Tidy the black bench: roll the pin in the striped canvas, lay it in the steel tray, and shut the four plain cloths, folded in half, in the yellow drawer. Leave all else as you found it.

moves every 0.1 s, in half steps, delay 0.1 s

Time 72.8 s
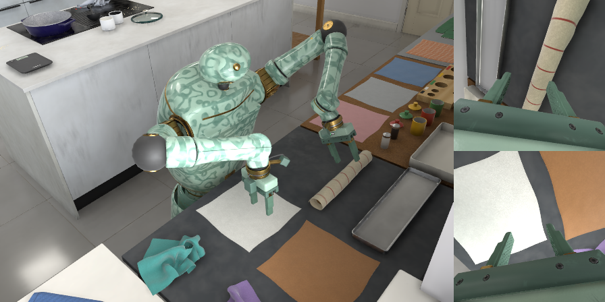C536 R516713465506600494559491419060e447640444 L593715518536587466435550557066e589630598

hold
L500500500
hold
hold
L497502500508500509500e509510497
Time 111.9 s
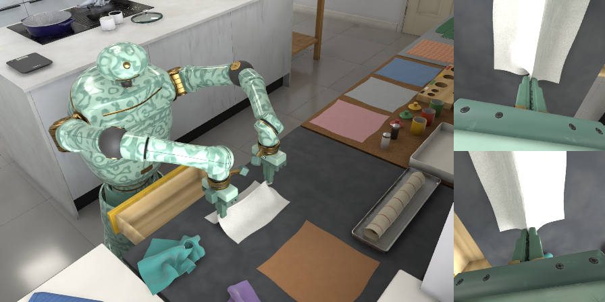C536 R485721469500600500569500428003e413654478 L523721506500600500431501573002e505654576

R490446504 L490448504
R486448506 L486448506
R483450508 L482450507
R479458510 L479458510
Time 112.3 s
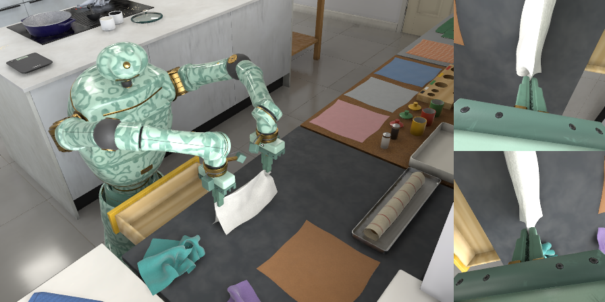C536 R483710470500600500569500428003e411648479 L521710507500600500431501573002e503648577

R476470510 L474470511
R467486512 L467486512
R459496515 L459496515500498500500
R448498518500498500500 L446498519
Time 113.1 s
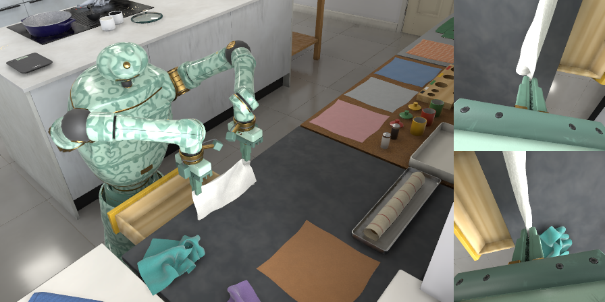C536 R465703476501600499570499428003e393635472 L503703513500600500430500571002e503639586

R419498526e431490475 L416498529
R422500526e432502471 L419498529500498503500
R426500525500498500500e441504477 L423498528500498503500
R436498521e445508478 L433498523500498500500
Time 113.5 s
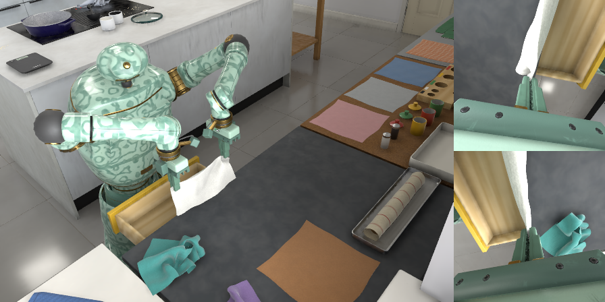C536 R448703482500600500571500430003e378633467 L485703520500600500429501571002e502635590

R446498516501498501500e459514481 L443498519500498500500
R460500511e469512486 L457500514501498501500
R474500508500498503500e482506493 L473500510501498501500
R487498507499498501500e493500499
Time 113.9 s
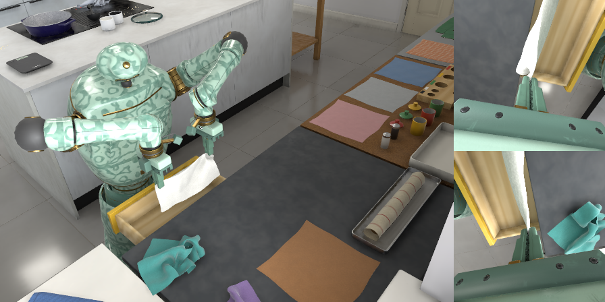C536 R437703485501600500572500431003e368635463 L473703524501600500428501569002e500633590

hold
hold
L499500501
R500500500
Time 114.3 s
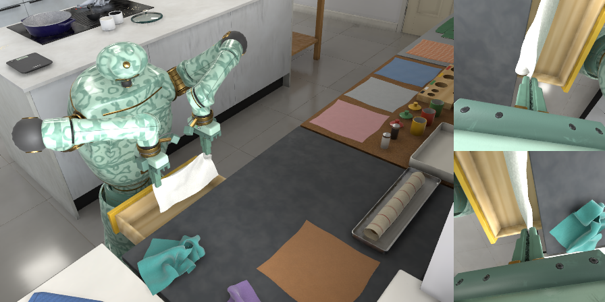C536 R435703486500600499573500431003e367635463 L472703524500600500428500569002e500633590

hold
hold
hold
hold
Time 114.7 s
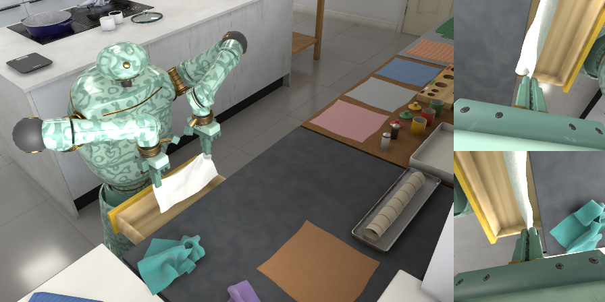C536 R435703486500600500573500431003e367635463 L472703524500600500428500569002e500633590

hold
hold
hold
R497506503 L499506501
R496514504 L496514504
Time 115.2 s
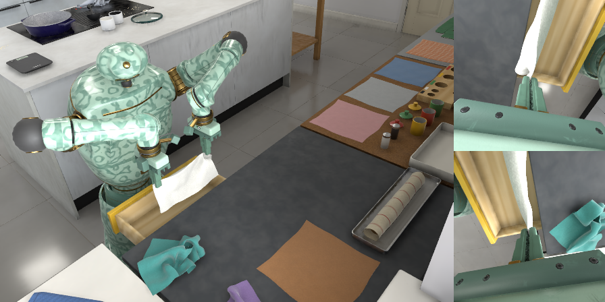C536 R435703486500600500573500431003e367635463 L472703524500600500428500569002e500633590

R494524506 L494524506
R493532507 L493532507
R491540508 L491542508
R491544508 L491546508
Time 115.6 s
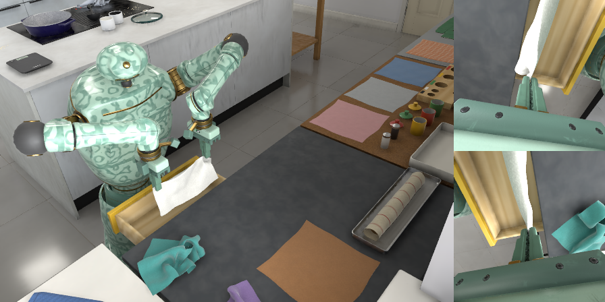C536 R434708487500600500573500431003e368637461 L471708525500600500428500569002e501635589

R493546507 L493548507
R496546504 L496546504
R499548501 L499546501
R500548500 L500548500
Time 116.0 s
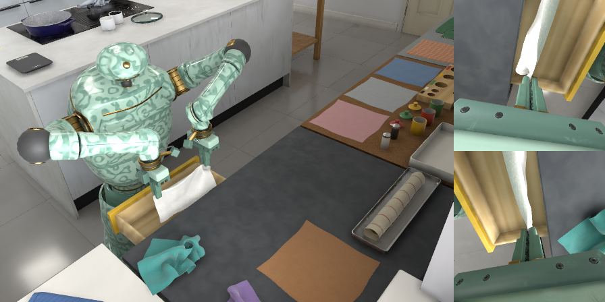C536 R433718488500600500573500431003e370642459 L469718526500600500428500569002e503639586

R501550499 L501550499
R503550497501500499500e516524493 L501552499
R503548497e516518496 L501548499
R501540499e516520496 L503540497
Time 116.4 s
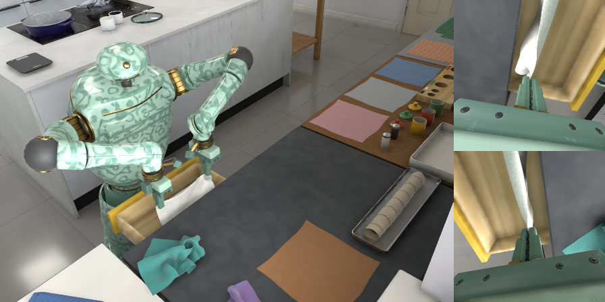C536 R434731487500600500573500431003e374648457 L470731526500600500428500569002e505647582

R499532501 L500532500
R497524503 L497526503
R494522506 L494522506
R491522508 L493522507
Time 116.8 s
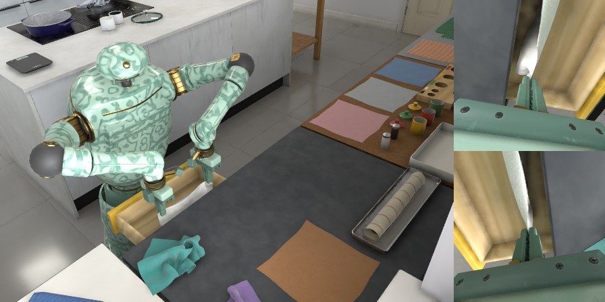C536 R434737487500600500573500431003e375651456 L470737526500600500428500569002e506649580

R489524511 L489524511
R486526514 L486524514
R483526517 L483526517
R480528520 L480528520
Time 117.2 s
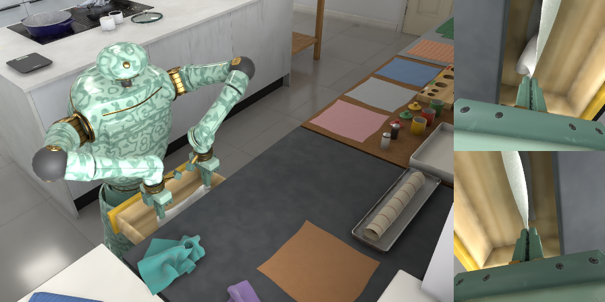C536 R431743489500600500573500431003e376654455 L468743528500600500428500569002e506652579

R477528520 L479528521e497510489
R479528521 L477528522
R479526521 L477528522
R477526522 L477528522
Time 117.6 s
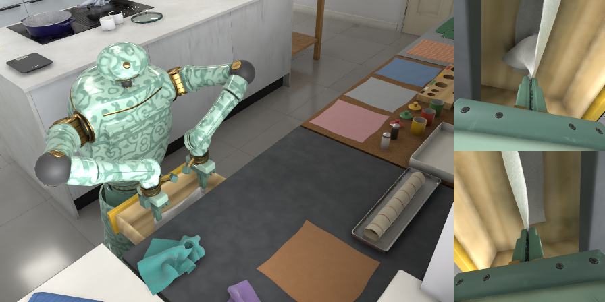C536 R427749494500600500573500431003e377657454 L463749532500600500428500569002e506655576

R477526522 L477526522
R477526522 L476526521
R476526524 L476526521
R474524522e513512502 L476524524
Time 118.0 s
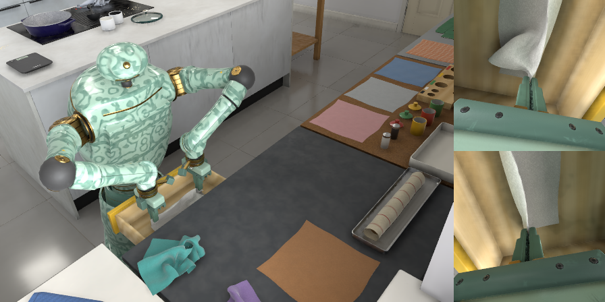C536 R422755498500600500573500431003e379661454 L458755537500600500428500569002e506659574

R474522522e514512503 L476524524
R477522522e511518500 L477522522
R481518518 L481516518
R487510513 L487510513
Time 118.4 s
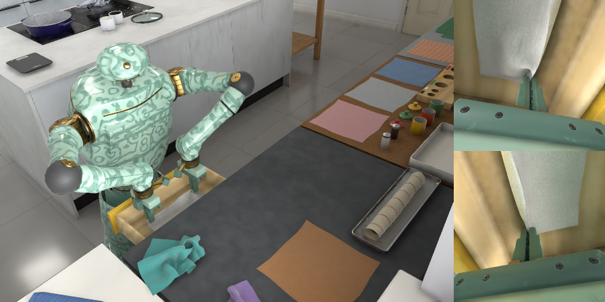C536 R417760503500600500573500431003e382665454 L453761541500600500428500569002e505663571

R493504507 L493506507
hold
hold
hold
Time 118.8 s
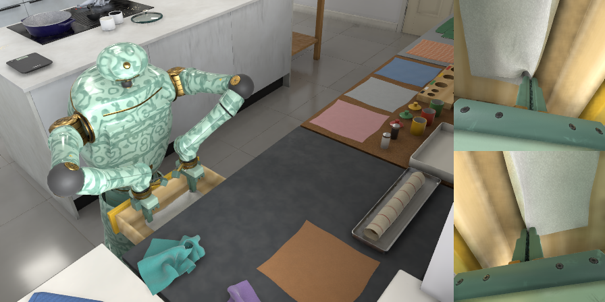C536 R415762505500600500573500431003e382666454 L452762543500600500428500569002e504665570

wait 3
L500500500
hold
R501500501
hold
R500498500
R500498500500500500519 L500498500500500500520
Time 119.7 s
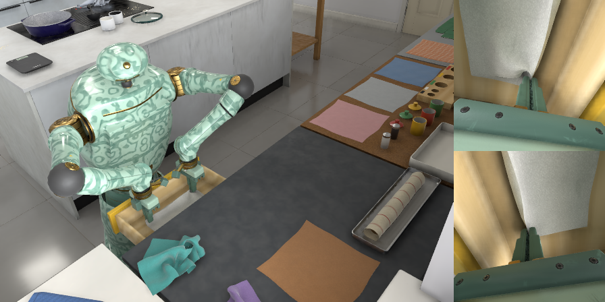C536 R416762505500600500573500431003e383667454 L452762543500600500428500569002e504665570

hold
R499500501
hold
hold
R496494504 L496496504
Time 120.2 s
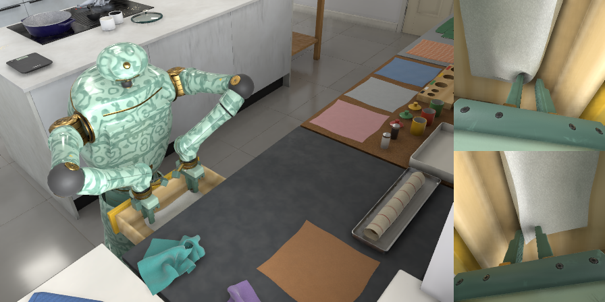C536 R416762505500600500573500431022e383666454 L452762543500600500428500569022e504665570

R493490507 L494490508
R491484508 L490484510
R491478508 L491478508
R497468503 L497468503
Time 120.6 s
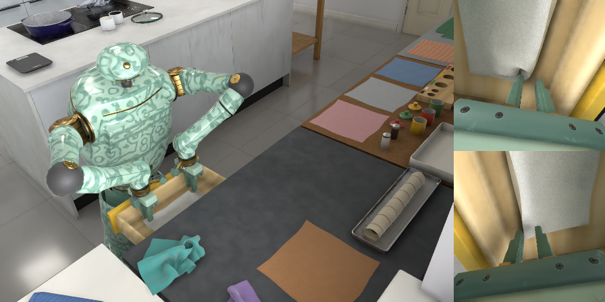C536 R414760506500600500573500431022e382665454 L450760544500600500428500569022e504663570

R501458499 L503456497
R507446493 L507446493
R510438490 L509438492e500452525
R511436489 L510436490e500452528
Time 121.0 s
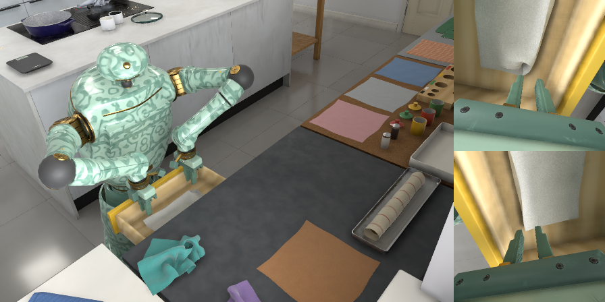C536 R415750505500600500573500431022e379659454 L452750543500600500428500569022e505657573

R510440490 L510440490e498456527
R507452493 L509452492
R506468494 L506466494
R503484497 L503484497
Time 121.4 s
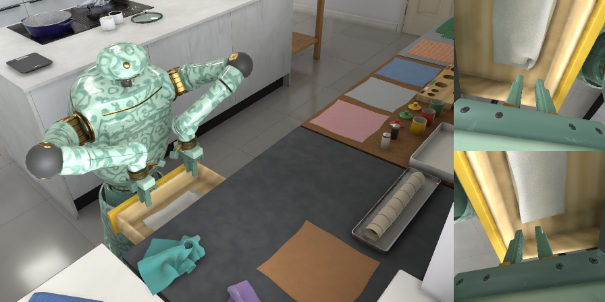C536 R417738503500600500573500431022e373651455 L453738542500600500428500569022e504648579

hold
hold
hold
R506486492500500500503 L507484493
R514472483500500500505 L516466485
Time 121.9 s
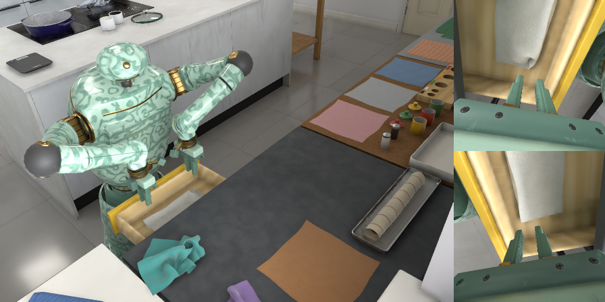C536 R417737503500600500572500431022e372650456 L454737541500600500428500569022e504647580

R526458472 L529450475
R533448462500500500503 L539442465
R536448456 L544446459
R534456458 L546460458499500499500
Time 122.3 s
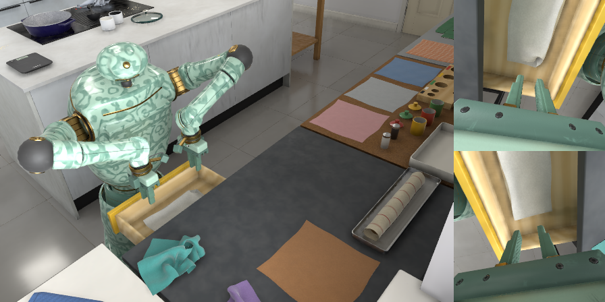C536 R423729497500600500572500431030e368646457 L460728536500600500428500569022e505642585

R531470461 L550480457494500494500
R529480463 L553494454490500490500
R527484462 L556500451487500487500
R526486461497500500503 L560500447487500487500
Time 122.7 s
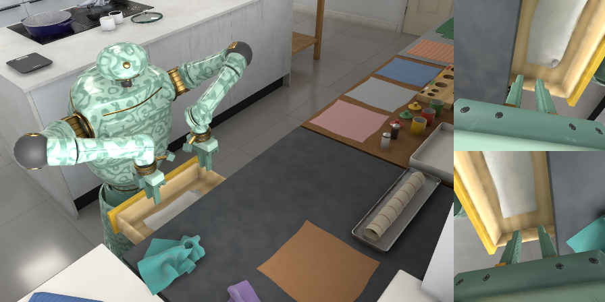C536 R430722488500600501573500431030e367644457 L470723526503600496428505569022e504641586

R527486459 L566502444489500486500
R527486456500500500500e508492506 L570502443487500484500
R527488456 L571502438486500486500
R527488456 L576502437486500486500e495508480
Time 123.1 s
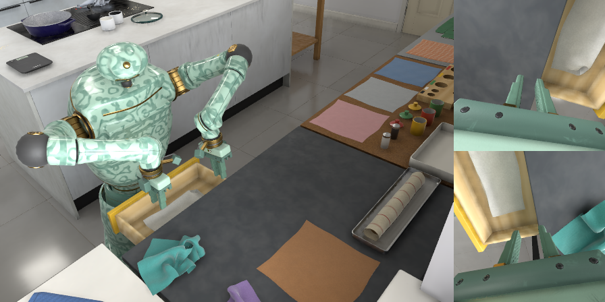C536 R435719479500600500573500431033e369643458 L484723514513598488429518568022e504643583

R527488456 L577502436487500487500
R526490455499500499503 L578500434486500486500
R524492456 L577502433486500486500
R526490458 L577504433486500486500
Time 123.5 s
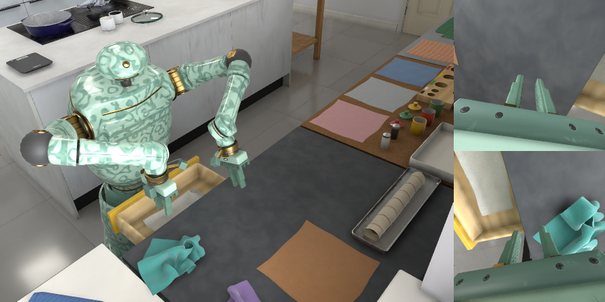C536 R441717470500600500573500431033e371643459 L501723500522595479431530566022e503646579

R523490461 L576502437486500486500
R522492462499500501500 L576502437486500486500
R520492463 L573500440486500486500
R519492468 L567502443487500487500
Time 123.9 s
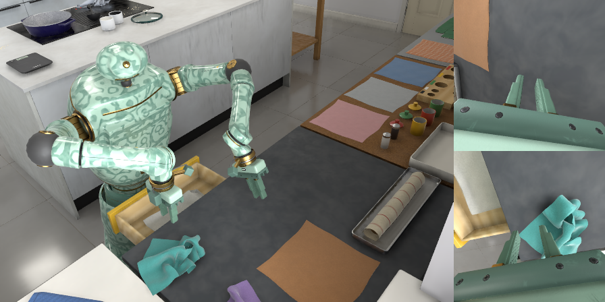C536 R447715461500600500573500431036e375644459 L517724487531590471435543562022e502653572

R516494470500500500503 L561500445486500486500
R514496475 L557500450486500486500
R511496480 L553500457486500486500
R507494485 L547500459486500486500
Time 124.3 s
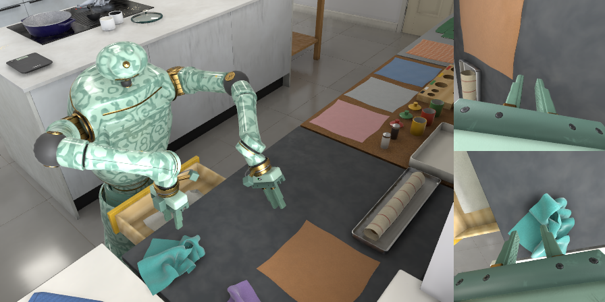C536 R451714454500600500573501431039e379645460 L531725475539584463439554558022e500661565

R506496489 L537498466486500486500
R503498492 L529496472487500487500
L523496480487500487500
L514496486487500487500
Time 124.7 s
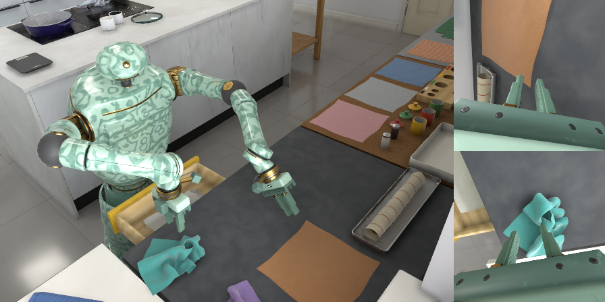C536 R452713451500600500573500431039e381645460 L540725468547576456444564553022e498667561

L506498494492500491500
hold
hold
hold
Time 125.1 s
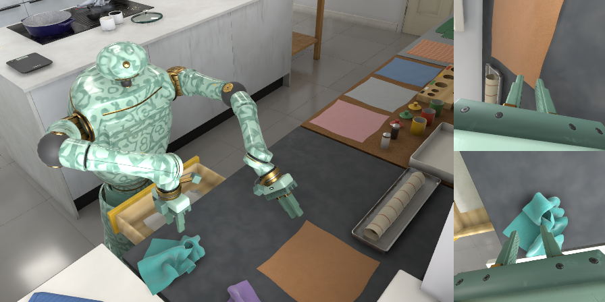C536 R452713451500600500573500431039e381645460 L542725466552571452449571549022e498667561

hold
hold
R499498501
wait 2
R500498503 B501497500
B504487500
L497498500 B507475500
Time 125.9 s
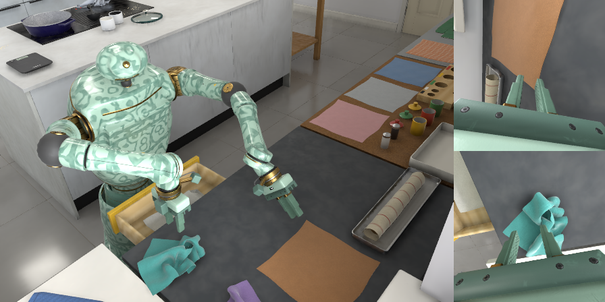C536 R452713451500600500573500431039e381645460 L542724465551571451449571548022e498667561

R496500496 B510465500
B511463500
B509468500
B506478500
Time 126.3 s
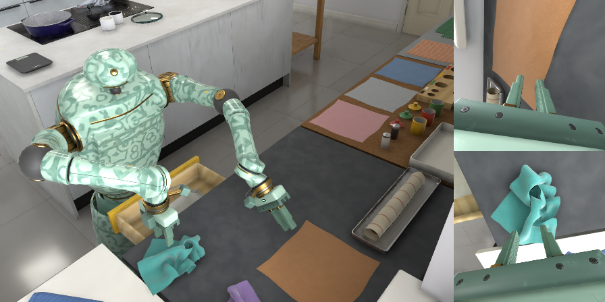C536 R444713437500600500573500431039e374645448 L534725451552571452449571549022e491667549

hold
hold
hold
hold
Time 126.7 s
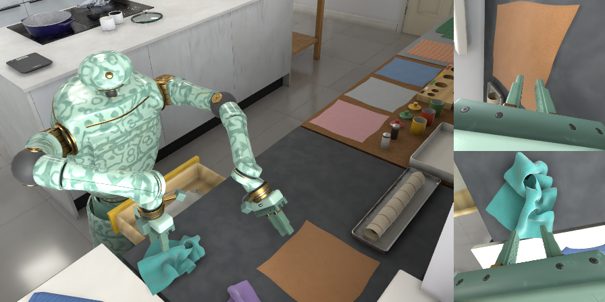C536 R443713434500600500573500431039e371645443 L533724449552571452449571548022e488667544

hold
hold
hold
L504504496
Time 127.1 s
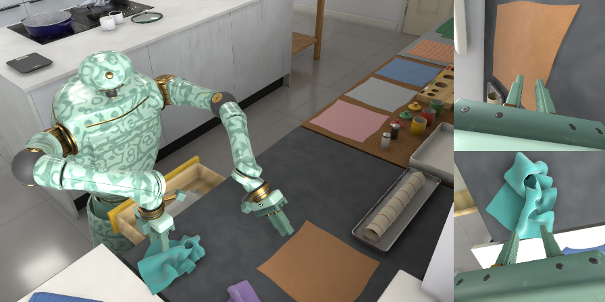C536 R443713434500600500573500431039e371645443 L532725448551571451449571549022e489667544

L510510490
L516518485
L521520482
L520522483
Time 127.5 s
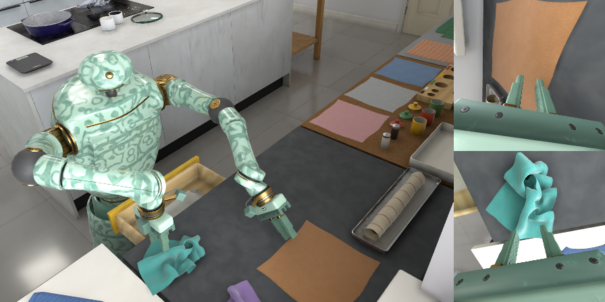C536 R443713434500600500573500431039e371645443 L535728446551571452449571549022e487671541

L513520487
L506518494
L501516499
L501512501
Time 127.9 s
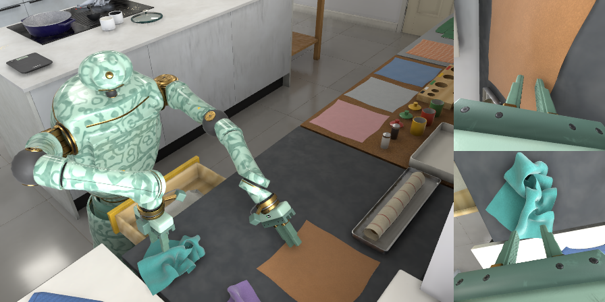C536 R443713434500600500573500431039e371645443 L538732444551571452448571549022e481680536

L500508500
hold
hold
L496506504
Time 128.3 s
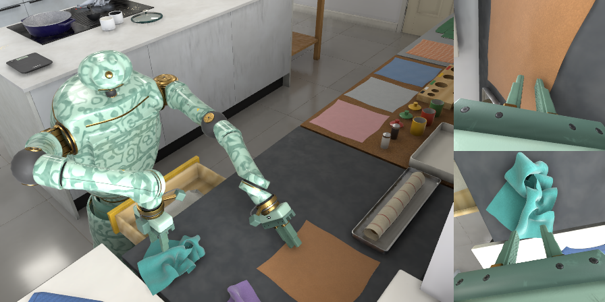C536 R443713434500600500573500431039e371645443 L538733444552570451449571548022e480682535

L493506507
L490504510
L486504514
L480504520
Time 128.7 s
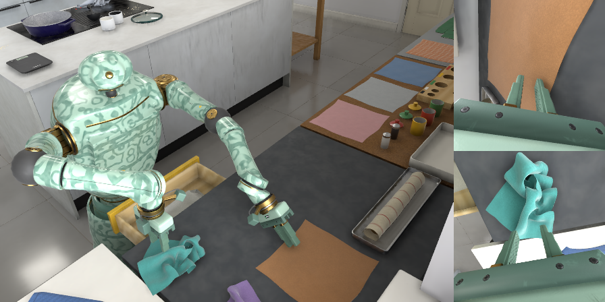C536 R443713434500600500573500431039e371645443 L536733445552570451449571548021e483679538

L476504524
L470504529
L463504534
L457504539e528470537
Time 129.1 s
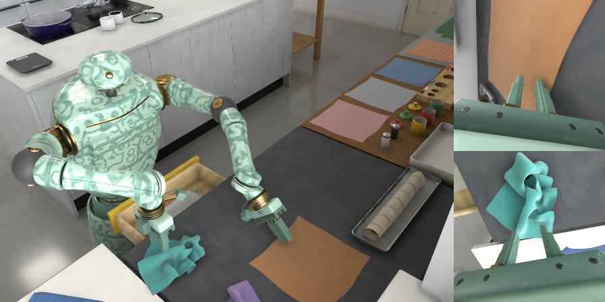C536 R443713434500600500573500431039e371645443 L531733449552570451449571548022e489672543

L453504543e528474537
L447504546
L444504549
L442504552
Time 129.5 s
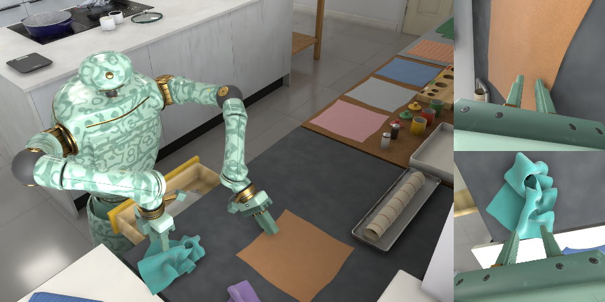C536 R443713434500600500573500431039e371645443 L521733458552570451449572548022e494665551

L442504555
L439504555
L436504555
L437504556
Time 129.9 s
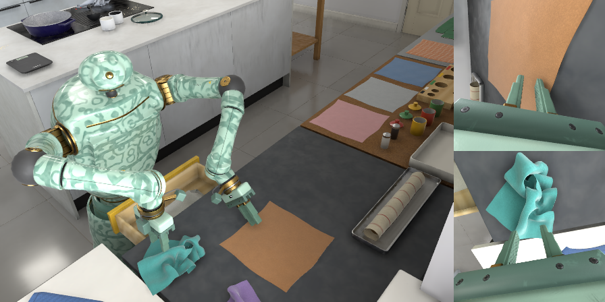C536 R443713434500600500573500431039e371645443 L509733469552570451449572548022e496658556

L440504556
L440504556
L442504552e496476507
L444504549
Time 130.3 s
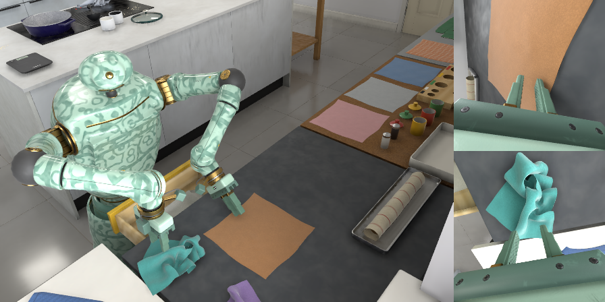C536 R443713434500600500573500431039e371645443 L496733480552570451449571548021e497654560

L449504545
L454504542
L459504538
L464504532
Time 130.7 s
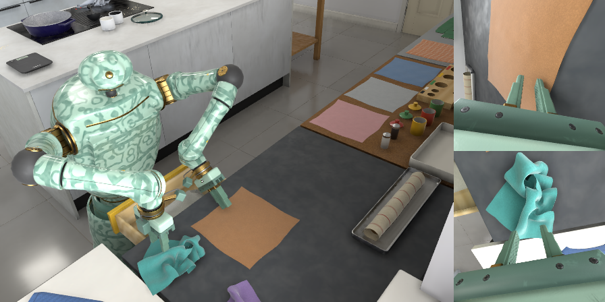C536 R443713434500600500573500431039e371645443 L486733488552570451449571548022e495650560

L471504528
L480504520501500501500
L487504513
L493504510
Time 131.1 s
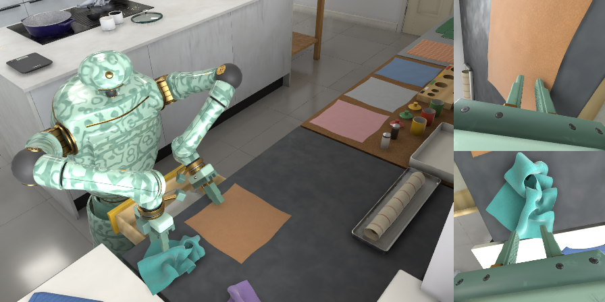C536 R443713434500600500573500431039e371645443 L481733493552570451449571548021e494649559

hold
L499504504
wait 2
R504500504 L500496503504500504500
R511502509 L500486506508500509500
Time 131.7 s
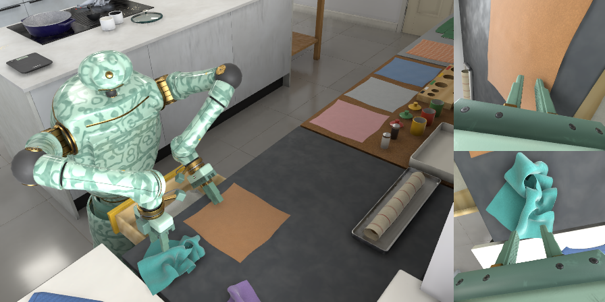C536 R443713434500600500573500431039e371645443 L481733493552570451449571548021e494649559

R518506516 L501476504507500510500
R527508521 L501472504507500510503
R535510527 L508478503513500513500
R541510533 L518486504517500517500
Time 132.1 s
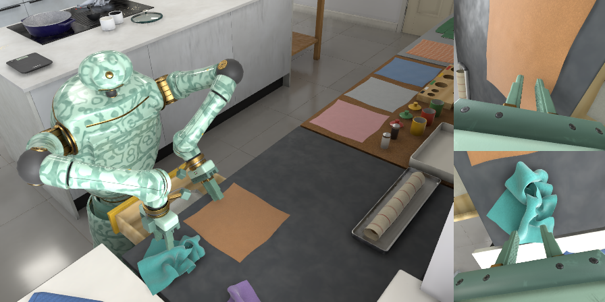C536 R447714437500600500573500431039e375646444 L481729494547576455445565552025e495646563

R548512537 L528490506518500519500
R551514540 L538492507518500519504
R551516540 L548492506517500520500
R553516540 L555490505518500521503
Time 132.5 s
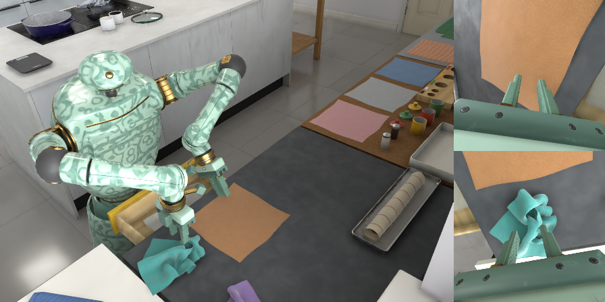C536 R456717444499600500573501431039e385648448 L487727495536587466437550560029e498646570

R553516540 L559492506518500521500
R552514539 L561494505518500519500
R548514537499500499500 L559494506518500519500
R545512534 L557494506518500519505
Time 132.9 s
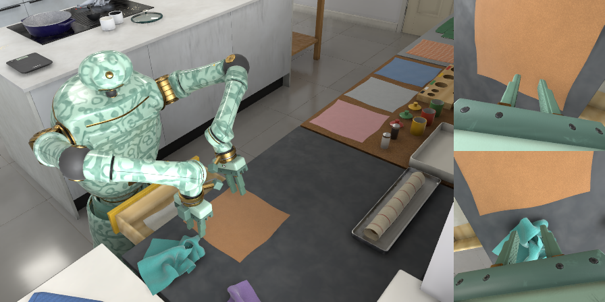C536 R468721453499600500573501431039e396652454 L500725496522595478431531565032e501648575

R537510529 L551494506518500519500
R531508523 L542496506518502519503
R522506517 L528496506518502519500
R514504511 L516498504517500517500
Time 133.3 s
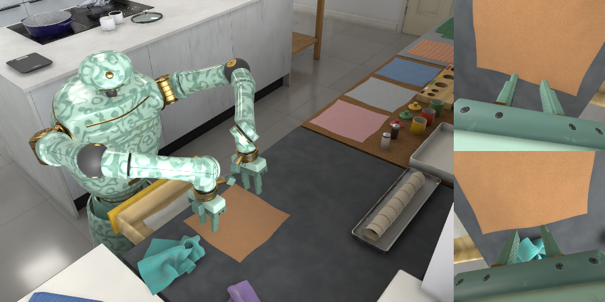C536 R476723459500600500573500431039e404656460 L511724497508599492428512568040e501651572

R506500506 L506498503510500510500
hold
L500498503501500499500
hold
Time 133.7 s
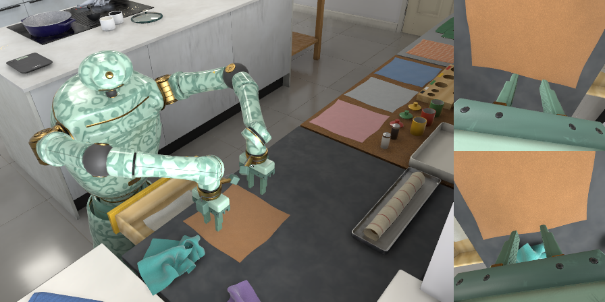C536 R478724461500600500573500431039e406657462 L513724497499600499427500569040e500653568

hold
R497506500 L499506499
R497516500 L497516497
R497528497 L496528496
